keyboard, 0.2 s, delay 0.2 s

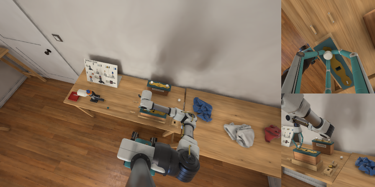R 43 1066 366, 0 100 0, 97 0 24, 26, tips 0 -19 199, 16 9 199, -18 11 199. Base. Camera 1245, 0 90 45, 100 0 0

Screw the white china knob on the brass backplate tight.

> x15 thumb 0 -3 2 index 3 3 3 middle -4 2 3
